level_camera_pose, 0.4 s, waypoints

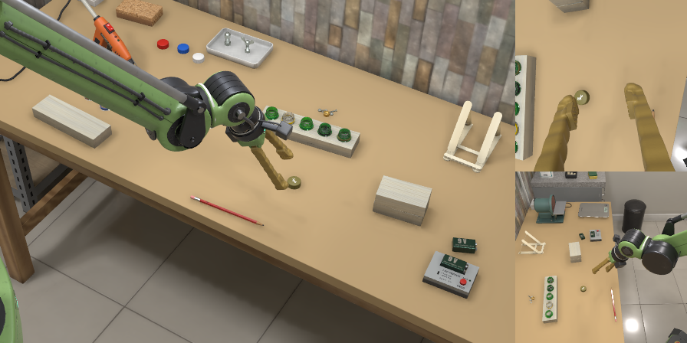R 63 1209 1210, 41 89 21, -16 30 -94, 52. Camera 1347, 1 71 70, 100 -1 0
R516802552541589521484530406052

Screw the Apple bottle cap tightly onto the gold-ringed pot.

R522820572502600501503501400052
